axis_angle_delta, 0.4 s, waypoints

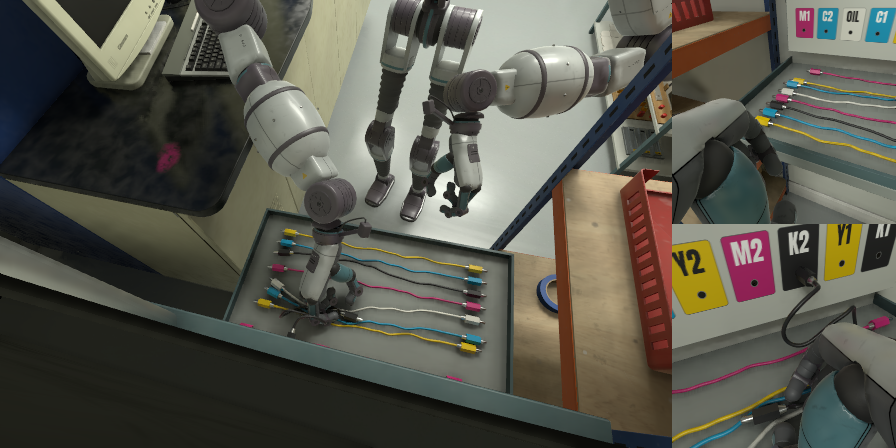R 816 155 805, 15 55 -82, 93 -36 -7, 14, tips 24 34 133, 26 82 136, 8 54 93. L 494 239 844, 38 -25 -89, -57 -82 -1, 17, tips 24 -32 133, 25 -84 135, 9 -55 93. Base. Camera 947 270 1539, -38 -28 -88, -48 88 -7

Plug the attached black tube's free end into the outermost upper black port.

right position: 0.2 1.6 1.0; rotation: -0.75 0.08 0.66 8.9; gripper: 1.4; thumb: 0.0 0.0 0.1; index: 0.0 0.0 -0.1; middle: 0.0 0.0 0.0
left position: 0.0 0.0 0.0; thumb: 0.0 0.0 0.0; index: 0.0 0.0 0.0; middle: 0.0 0.0 0.0
base: 0.0 0.0 0.0
